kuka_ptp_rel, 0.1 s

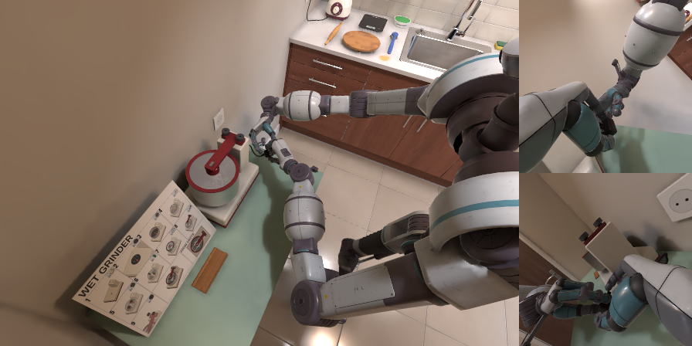R joints 42 40 -38 57 131 -90 -27, 584 -273 115, -67 70 -23, 72 69 0, 34, tips 22 20 153, 21 96 155, 8 54 92. L joints 38 16 -72 101 -34 -40 58, 568 -257 109, 58 -31 -75, -53 55 -64, 18, tips 21 -29 153, 23 -80 155, 9 -56 78. Torso joints 552. Base. Camera 384 512 1030, 16 -56 -81, -94 -34 4

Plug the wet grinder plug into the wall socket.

R: PTP_REL {A1 0.27, A2 -1.40, A3 0.20, A4 -2.99, A5 1.60, A6 -2.43, A7 0.86}
R: GRIP(34.5)
L: PTP_REL {A1 -2.15, A2 -0.30, A3 1.85, A4 -0.75, A5 -5.12, A6 3.00, A7 3.03}
L: GRIP(2.9)
